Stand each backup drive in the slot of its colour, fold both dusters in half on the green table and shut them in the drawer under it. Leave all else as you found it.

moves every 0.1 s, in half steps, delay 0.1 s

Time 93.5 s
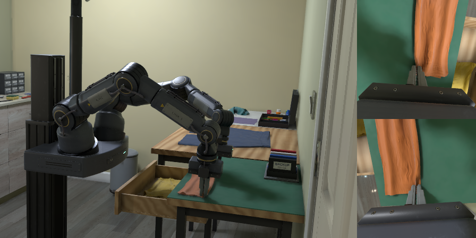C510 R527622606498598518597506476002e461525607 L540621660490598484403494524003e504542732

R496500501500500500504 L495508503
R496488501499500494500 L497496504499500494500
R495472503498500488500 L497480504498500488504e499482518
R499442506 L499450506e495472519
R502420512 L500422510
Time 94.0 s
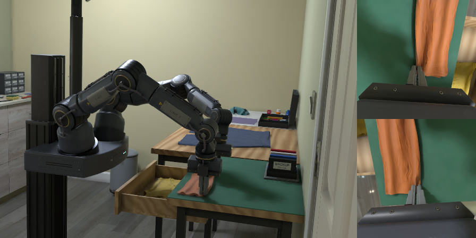C510 R527620606503598518597502476002e458521606 L540620660494599484403498523002e504539734

R507402519 L505400517
R507398530 L506398527
R509420556 L507420554
R507456580 L505456580
R488508585 L488508585
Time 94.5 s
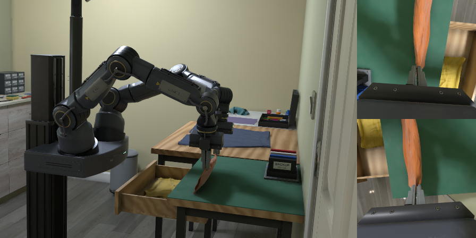C510 R528598612504598517597500476002e453511611 L541598666496599484403500524003e501528740

R464548571 L464550571
R446574554 L446576556
R440578545 L440578547e500506551
R428570541 L428570541
R413558538 L415558539
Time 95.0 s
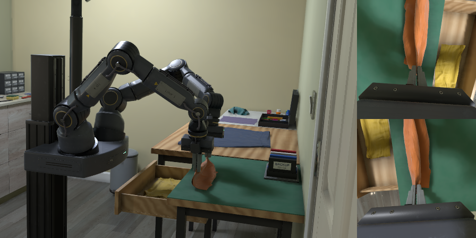C510 R520609630504598517597500476002e452507615 L533609683496599484403500523003e499524757

R403538533 L405538533
R400532528 L400530528
R409542522 L409542523
R422558518500500502500 L422560520e505508497
R430570517501500506500 L430570517501502506500e516524488
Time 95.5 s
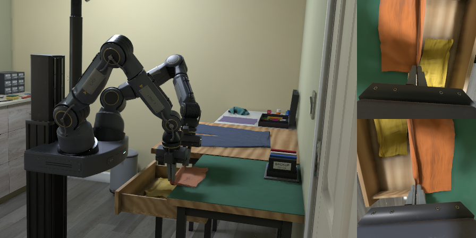C510 R496622638504598517597500476002e447502615 L510622691496599483403500523003e496519763

R432568517501500508500 L433568515503500509500e519528485
R430560517502500511500 L430558517502500511500e515524480
R426552518502500511500 L426550518502500511500e511520480
R426544518502500511500 L426544520502500511500e510514477
R430538517501500508500 L430540519503500509500e510516475
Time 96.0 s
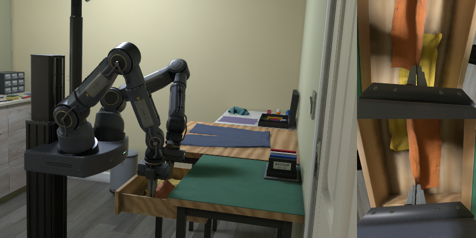C510 R478638642497598519597507476002e454508615 L492638696489598485403493524003e499524759

R447528514501500504500 L445530513e508512477
R464518508500500500519 L464518508500500500519
R481508503500500500500 L483508503500500500500
L493502503
hold
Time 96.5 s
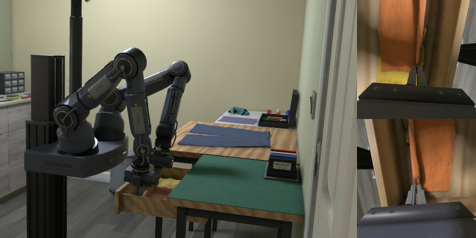C510 R466645645494598519597511476011e458512617 L480645699486598486403489524003e500526754

hold
hold
R498500502 L498500500
R491498503 L489498502
R483496505 L481496505
R477494506 L477494506
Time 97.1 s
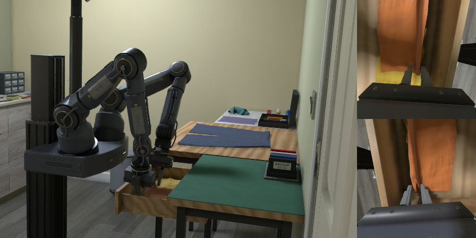C510 R466645645493598520597511476021e458512617 L479645699485598486403489523022e500526753

R477490506 L477490506
R483480503 L483480503
R491468503500500500514 L491468503500500500514
R504460501 L504460499
R513456496 L512456498
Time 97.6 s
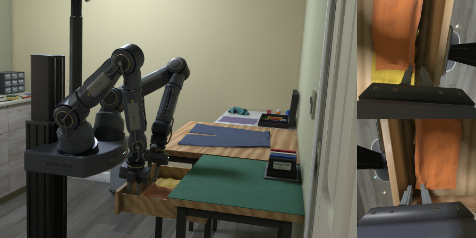C510 R462641646494598519596511476021e455508618 L475641700485598486403489523022e498521753

R511460494 L512460498
R503464492 L502460498500500500495
R496446485 L490444500502500498495
R491424478 L473430504507502495500
R490414474e407446497 L444454507516502490500
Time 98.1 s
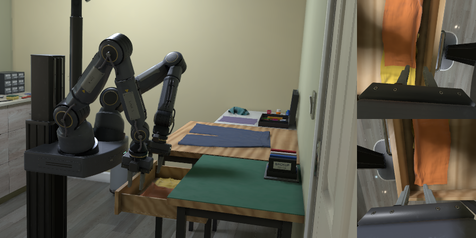C510 R464630644493598519596511476035e444499616 L477629699486598486403489523036e493514760

R492416474 L421486509522502487495e475460419
R495438481 L432506509518502487500e485480417
R496460489 L454506507511502492495e490490440
R499482496 L479502505507500497500e495496471
R500492500
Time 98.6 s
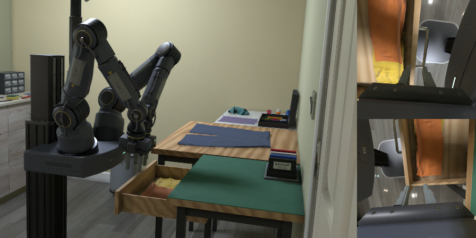C510 R462612639494598520596511476035e424489616 L462624701495600500403495524031e487505745

L498500502500500500495
hold
R498500502 L500500502500500500495
hold
L498500500500500500495
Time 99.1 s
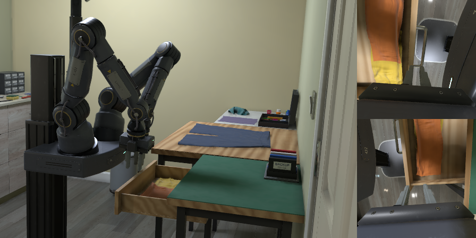C510 R462611639493598520596511476035e423489616 L461624701495600502403495524016e486505744

hold
L498498500498500500497
hold
L500500502500500500497
B499500500
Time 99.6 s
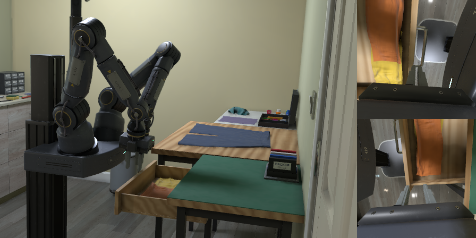C510 R462611639493598520596511476035e423489616 L461624701495600501403495524005e486505744

B494500500
B486500500
B484500500
hold
hold
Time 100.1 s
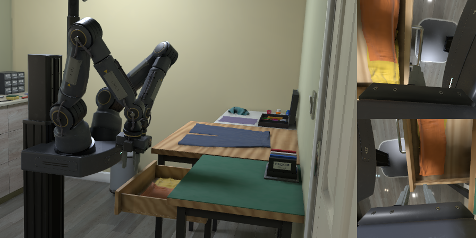C510 R457611640493598520596511476035e419489617 L457625703495600501403495524000e482505745

hold
hold
hold
L498500502
L500510500
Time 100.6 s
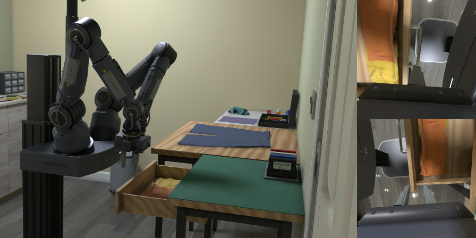C510 R458611640493598520596511476035e419489617 L457625702495600501403495524000e482505745

L500522500
L500538500
L502548500
L500544500
L500530500
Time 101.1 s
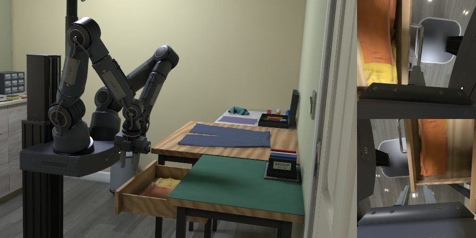C510 R458611640493598520596511476035e418489617 L457632702495600501403494524000e485510739

L506514499
L517504497500500498500
L532498493499500496500
L546498489499500496500
L565498484499500496500
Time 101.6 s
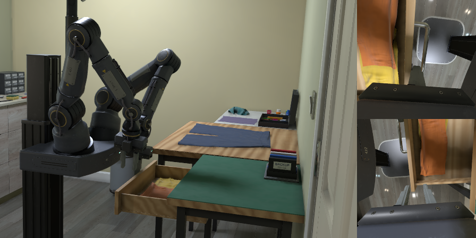C510 R457611640493598520596511476035e418489617 L461636701496600501403496524000e487513737

L582498481499500494500
L591498478497500491500
L593498477498500489500
L599498476496500485500e512516516
L597498477495500481500e509512508
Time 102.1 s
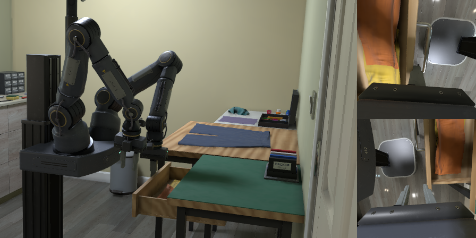C510 R457611640493598520596511476035e418489617 L480636697501600500403501524000e489515743

L595498477492500474500
L593498479491500468500
L582496481491500466500
L567496485493500470500
L555494487494500477500
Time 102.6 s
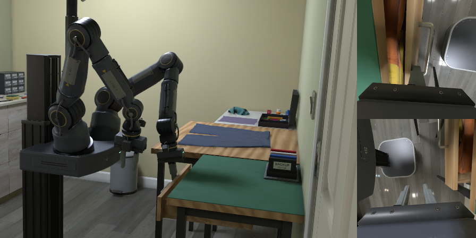C510 R457611640493598520596511476035e419489617 L503637691522597495405523523000e490516740

L542494491497500483500
L530494493498500488500
L523494496497500491500
L519494495499500494500
L519494495499500494500
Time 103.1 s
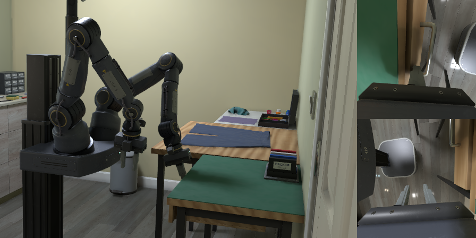C510 R457611640493598520596511476035e418489617 L513637689535593491409536522000e490517737

L517496497499500494500
L515496496
L512494498499500496500
hold
hold
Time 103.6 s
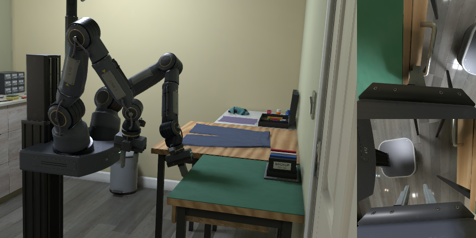C510 R457611640494598520596511476035e419489617 L515637688536593491410537522000e490517737

hold
R500500500500500500524 L508490499500500498500
L502486500502500502500
R498498502 L491474503502500511500
L479460507503500517540
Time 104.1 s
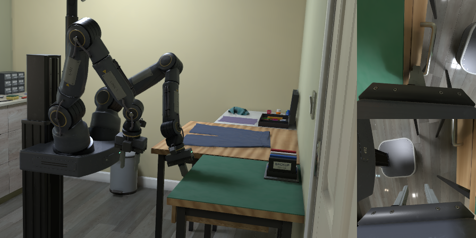C510 R458611639493598520596511476049e419489617 L515636688534594492409535523000e490517737

L460448512506500523540
L451436512507500530540
L452430510507500530540
L458438509506500525540
L468452507505500519540
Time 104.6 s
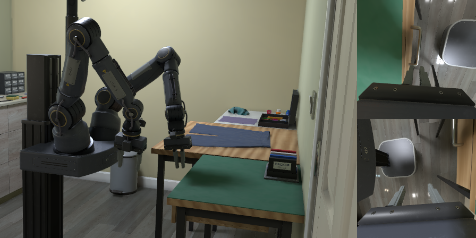C510 R458611640493598520596511476059e419489617 L505621690513599497404513524022e486510748

L481470505502500512531
L489486502
hold
L498498502
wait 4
L500500500
hold
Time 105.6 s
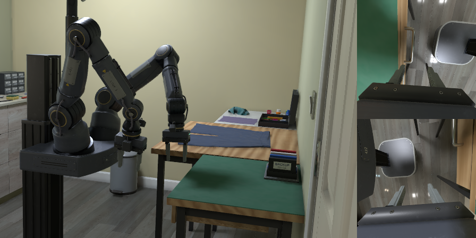C510 R458611640493598520596511476059e418489617 L502616691505600499403505524060e485508752

hold
hold
hold
hold
hold
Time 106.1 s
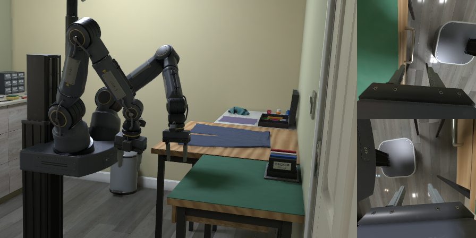C510 R458611640493598520596511476059e418489617 L502616691505600499403505524060e485508752

hold
hold
hold
hold
hold
